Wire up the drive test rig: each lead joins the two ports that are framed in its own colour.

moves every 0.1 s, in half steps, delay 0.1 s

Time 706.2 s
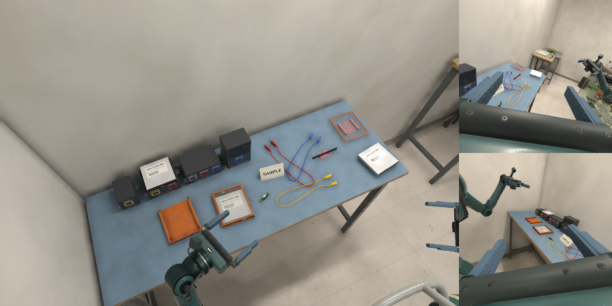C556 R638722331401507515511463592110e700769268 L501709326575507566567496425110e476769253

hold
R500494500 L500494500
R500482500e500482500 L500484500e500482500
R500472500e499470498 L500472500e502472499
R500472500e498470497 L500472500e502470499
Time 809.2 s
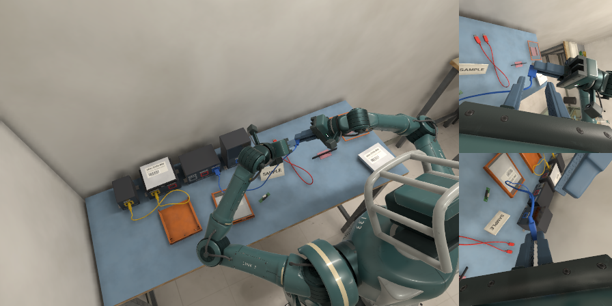C556 R552722410425564516437423513008e660717415 L541710398559554560575435484037e480730317

L530538526
L531538528503502501500
L527532523
L521524517
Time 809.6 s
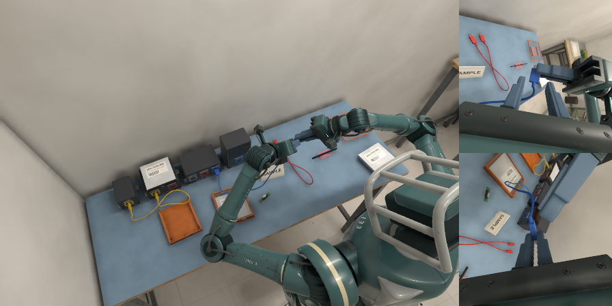C556 R552722410425564516437424513008e660717415 L547718403560553560575436482037e482734321

L517520515
L517516515
L511510509
hold
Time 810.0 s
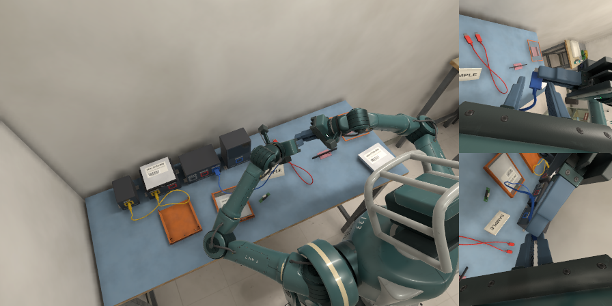C556 R552722410425564516437423513008e660717415 L551721406560553560575436483037e484736323

L500500500
L500500500500500500463
hold
hold
hold
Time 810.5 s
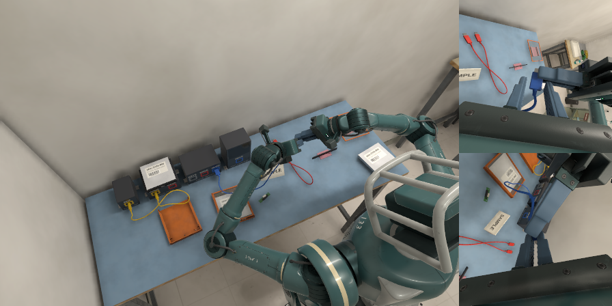C556 R552722410425564516437423513008e660717415 L551721406559553560575436483023e484736323

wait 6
L498500501
hold
hold
R502500499500500500515
hold
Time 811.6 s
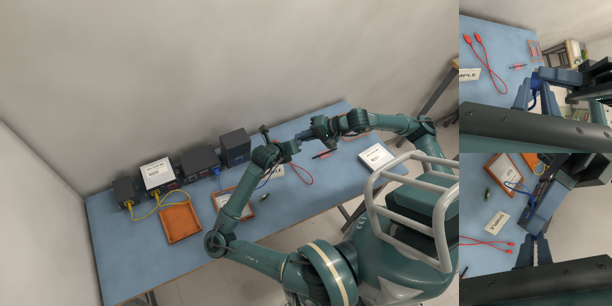C556 R552722410425564516437424513008e660717415 L551721406560553560575436482019e484736323

hold
hold
hold
hold
R511490498
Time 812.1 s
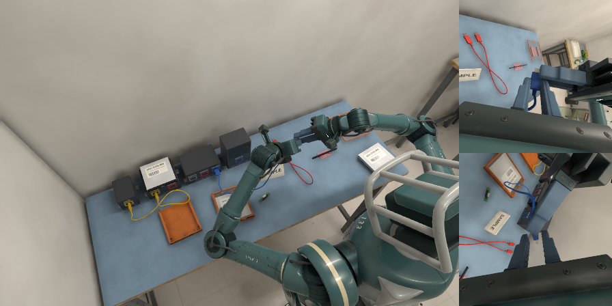C556 R552722410425564516437424513023e660717415 L550721406559553560575436483019e484736323

R527474494498502501500
R542458491493508504500
R547452490489518505500
R540450495486524507500 L489508502499498503500
